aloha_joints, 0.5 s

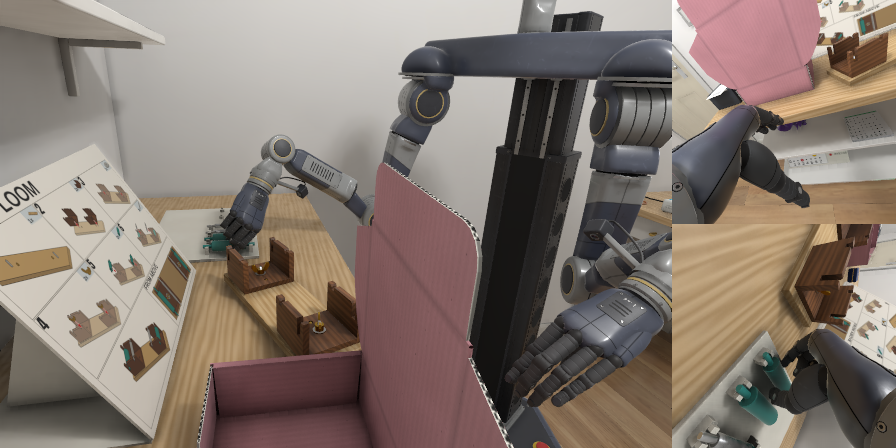R joints 39 23 -7 98 28 -87 -100, 506 -396 29, 43 -48 -76, 50 83 -24, 19, tips 15 23 125, 15 72 125, 6 43 74, -10 40 66, -21 39 59. L joints 35 7 -1 113 45 -88 -31, 442 257 48, 18 -31 -93, -95 20 -25, 96, tips 15 12 123, 21 -106 124, 4 -106 125, -13 -107 122, -28 -104 102. Torso joints 520. Base. Camera 926 368 391, -66 -67 -34, -72 69 3
[0.609, 0.121, -0.014, 1.980, 0.788, -1.539, -0.535, 1.00, 0.015, 0.012, 0.123, 0.021, -0.106, 0.124, 0.004, -0.106, 0.125, -0.013, -0.107, 0.122, -0.028, -0.104, 0.102, 0.672, 0.394, -0.130, 1.712, 0.496, -1.525, -1.745, 0.20, 0.015, 0.023, 0.125, 0.015, 0.072, 0.125, 0.006, 0.043, 0.074, -0.010, 0.040, 0.066, -0.021, 0.039, 0.059, 0.520, 0.000, 0.000, 0.000]

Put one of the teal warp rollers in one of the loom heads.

[0.609, 0.121, -0.014, 1.980, 0.788, -1.539, -0.535, 1.00, 0.015, 0.012, 0.123, 0.021, -0.106, 0.124, 0.004, -0.106, 0.125, -0.013, -0.107, 0.122, -0.028, -0.104, 0.102, 0.672, 0.395, -0.130, 1.713, 0.496, -1.526, -1.745, 0.07, 0.015, 0.032, 0.125, 0.016, 0.063, 0.125, 0.006, 0.043, 0.074, -0.010, 0.040, 0.066, -0.021, 0.039, 0.059, 0.520, 0.000, 0.000, 0.000]
